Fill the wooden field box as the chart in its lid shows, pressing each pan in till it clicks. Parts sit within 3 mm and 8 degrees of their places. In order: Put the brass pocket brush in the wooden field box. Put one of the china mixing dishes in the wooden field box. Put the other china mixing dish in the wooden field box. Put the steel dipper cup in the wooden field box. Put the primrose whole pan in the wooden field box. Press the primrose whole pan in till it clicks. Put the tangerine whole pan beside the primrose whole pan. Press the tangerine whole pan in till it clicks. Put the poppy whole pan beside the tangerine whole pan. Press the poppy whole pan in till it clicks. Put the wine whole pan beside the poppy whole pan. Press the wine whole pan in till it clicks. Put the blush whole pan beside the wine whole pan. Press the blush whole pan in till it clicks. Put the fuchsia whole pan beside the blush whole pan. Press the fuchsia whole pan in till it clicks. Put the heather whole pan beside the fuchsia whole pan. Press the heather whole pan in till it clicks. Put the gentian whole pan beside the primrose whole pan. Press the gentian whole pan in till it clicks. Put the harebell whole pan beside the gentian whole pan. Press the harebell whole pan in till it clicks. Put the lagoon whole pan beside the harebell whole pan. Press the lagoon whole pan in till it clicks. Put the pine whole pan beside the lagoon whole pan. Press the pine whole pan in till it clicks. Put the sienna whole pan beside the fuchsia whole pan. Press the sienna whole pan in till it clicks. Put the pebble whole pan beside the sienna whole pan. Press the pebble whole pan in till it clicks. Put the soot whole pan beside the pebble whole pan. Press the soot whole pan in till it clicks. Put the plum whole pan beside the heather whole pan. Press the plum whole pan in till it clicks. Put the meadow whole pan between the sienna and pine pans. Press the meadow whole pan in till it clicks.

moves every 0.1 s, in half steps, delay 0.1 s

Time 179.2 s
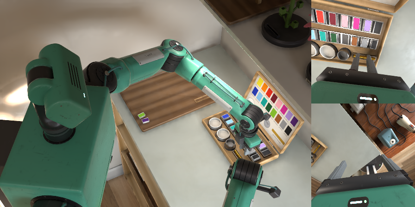C551 R555824400500600500488500401110e516787318 L570869487500600500541500409022e500781539

L390500555500502500500
L389498554500504500500
L387498554
L387498552500502502500
L389500552500504502500
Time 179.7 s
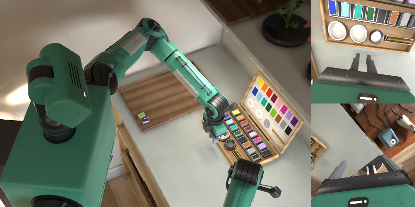C551 R555824400500600500488500401110e516787318 L540869502500600500539500408022e479769555

L389500554500504500500
L389500554500504500500
L389500554
L387500552500502500500
L387500552500504500500
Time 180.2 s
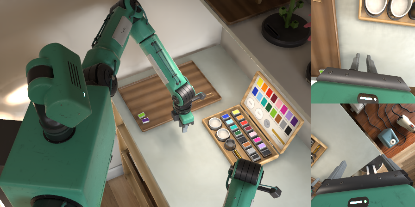C551 R555824400500600500488500401110e516787318 L510869517501600500535500407022e463749563

L389498554
L391498553500502502500
L398500548500502502500e473448501
L411502543500502500500e478460499
L430506532500502500500e484480499
